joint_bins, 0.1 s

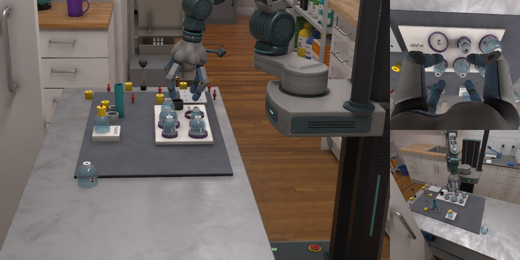R joints 60 -88 3 131 4 39 -21, 432 -13 130, 14 1 -99, 68 73 11, 76, tips 0 -48 157, 48 0 157, 0 48 157, -48 0 158. Torso joints 589. Camera 539 1809 743, -7 -92 -38, -100 7 2

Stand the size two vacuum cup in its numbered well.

121 129 139 114 129 133 136 122 128 128 128 128 128 128 128 128 128 128 128 128 128
